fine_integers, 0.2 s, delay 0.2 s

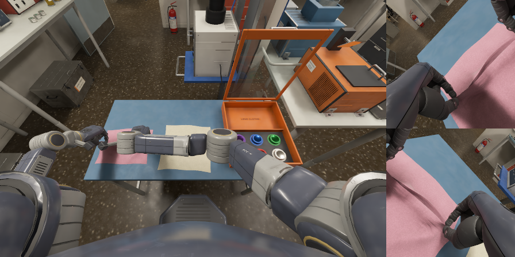R 413 252 43, 0 0 -100, 98 21 -1, 0, tips 16 39 122, 17 53 123, 6 45 63, -10 43 56, -22 42 51. L 413 434 43, 0 0 -100, -98 21 0, 0, tips 16 -38 123, 17 -52 123, 6 -45 62, -10 -43 56, -22 -41 51. Base. Head 0 58. Camera 102 3 665, 53 0 -85, 0 -100 0
41300,25194,4271,-19699,-24454,90,0,1580,3887,12232,1678,5276,12290,623,4461,6285,-1023,4311,5603,-2203,4175,5095,41275,43385,4276,19784,-24357,-29,0,1595,-3809,12300,1737,-5207,12320,626,-4547,6249,-1010,-4275,5572,-2171,-4140,5115,0,0,0,7,10111

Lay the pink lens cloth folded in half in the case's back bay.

41347,25178,4524,-19709,-24439,93,0,1715,4961,11833,1816,4332,11898,616,4444,6308,-1073,4268,5553,-2136,4090,5155,41332,43361,4487,19790,-24327,-8,23,1617,-5023,11861,1886,-4208,11906,622,-4558,6255,-1060,-4237,5587,-2132,-4136,5123,-7,5,5,5,10110
